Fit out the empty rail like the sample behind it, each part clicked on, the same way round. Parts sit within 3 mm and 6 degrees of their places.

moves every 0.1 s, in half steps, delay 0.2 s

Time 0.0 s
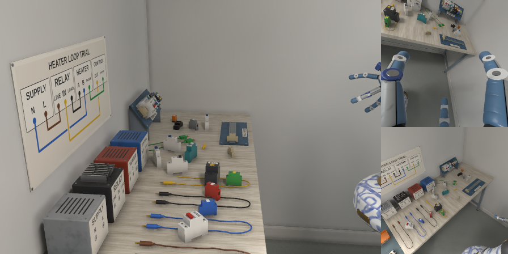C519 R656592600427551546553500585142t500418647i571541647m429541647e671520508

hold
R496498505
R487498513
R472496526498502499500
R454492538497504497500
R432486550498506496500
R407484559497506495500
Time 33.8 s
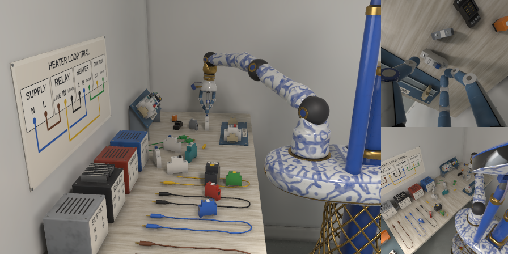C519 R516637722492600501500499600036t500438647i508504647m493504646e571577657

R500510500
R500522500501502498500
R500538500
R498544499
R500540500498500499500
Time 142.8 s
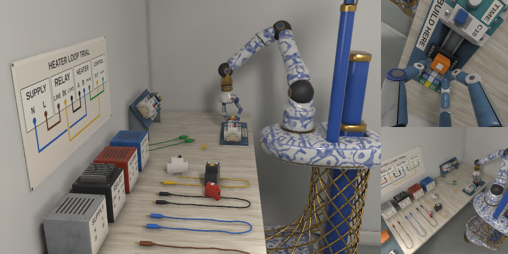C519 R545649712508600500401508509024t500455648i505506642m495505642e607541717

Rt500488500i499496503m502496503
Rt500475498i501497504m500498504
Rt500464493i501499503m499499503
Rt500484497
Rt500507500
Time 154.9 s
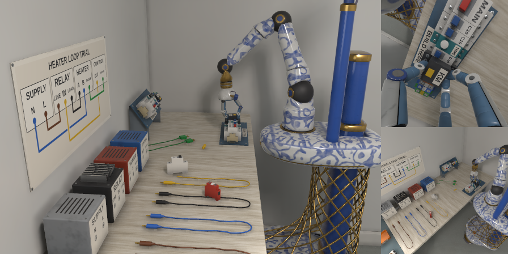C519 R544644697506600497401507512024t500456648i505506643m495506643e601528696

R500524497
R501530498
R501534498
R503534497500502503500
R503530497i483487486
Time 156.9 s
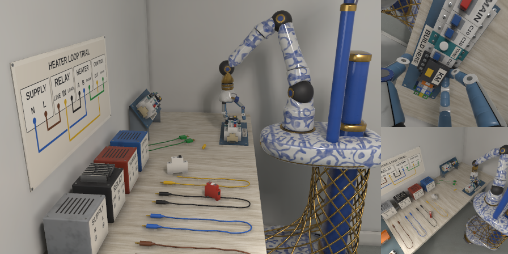C519 R544645697506600498401506512042t500431646i507506647m493506647e601529697

Ri500492498m500492498
Ri500493497m500492497
hold
hold
R500494500i500501500m500501500
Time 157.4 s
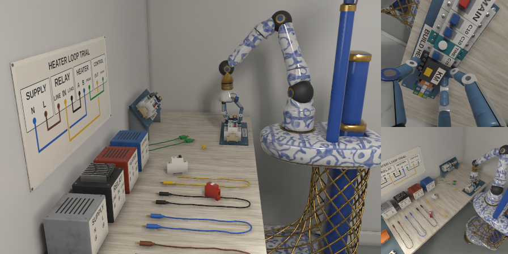C519 R543645697506600498401506512034t500440647i507503647m493503647e601529697

R493484499
R493458499t500499500
R496434499500504503500t500497500i505503500m495503500
R501424496496516512500t500493499i514509500m486508500
R502428491492528519500t500488499i523514500m477514500
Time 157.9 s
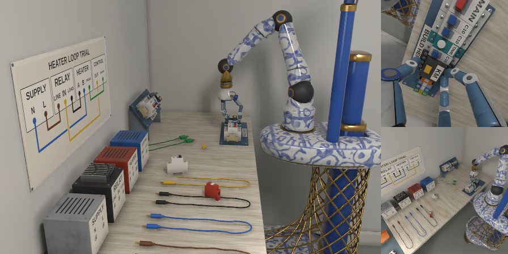C519 R542639697506600497401506513035t500440647i508504646m493504647e604526692

R502436488491536524500t500486499i529517500m471517500
R503446484492540527500t500487500i531518500m468519500
R503454484490540528500t500492501i527516500m473516500
R500458484490540528500t500495500i522513499m477513499
R497456482490540528500i517510499m484510499e497518369
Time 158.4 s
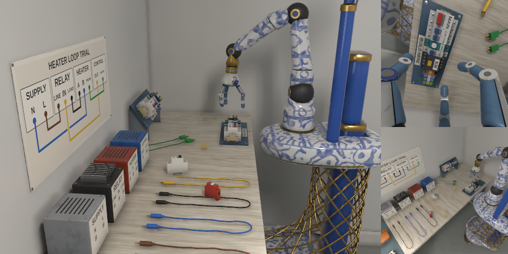C519 R542623694486599493409490540101t500422646i542524647m457525647e611519659

R496456479490540528500
R497454475492540529500t500499500i505503500m495503500
R498452473490540528500
R498450470490538528500
R496448466490538528500
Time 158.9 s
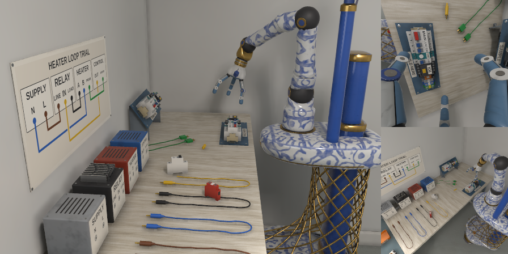C519 R541611689459591496434473571136t500418647i563537646m437537647e614526629

R494442462492536527500e528556404
R494438457491532524500e525562408
R493436454493524518500e523560424
R494440457496518512500
R495456468498510506500
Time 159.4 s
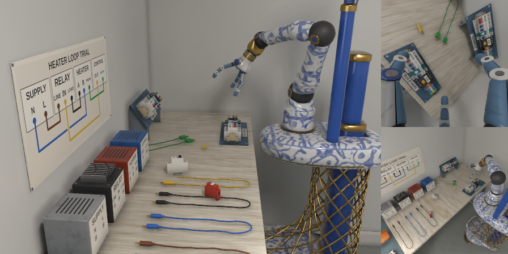C519 R539596679439579506467468589136t500418647i563537647m437537647e622540606

R495472481
R498486493499500502500t500502500
Rt500503500
Rt500504500
Rt500504500
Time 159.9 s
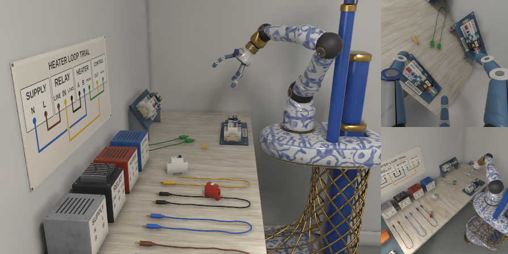C519 R538587674436577509475468591135t500419647i563537647m437537647e624545601

Rt500504500
R500500500t500504500
Rt500503500
hold
hold
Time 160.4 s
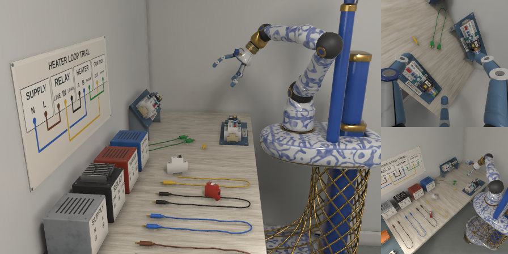C519 R538587674436577509475468591131t500426647i563537647m437537647e624545601

hold
hold
hold
hold
hold
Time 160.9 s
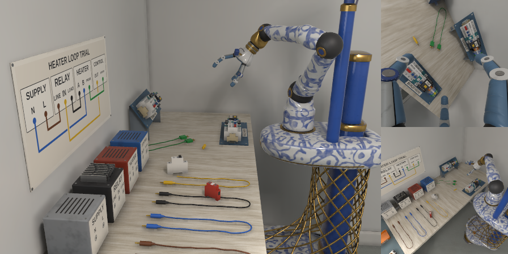C519 R538587674436577509475468591130t500427647i563537647m437537647e624545601

done
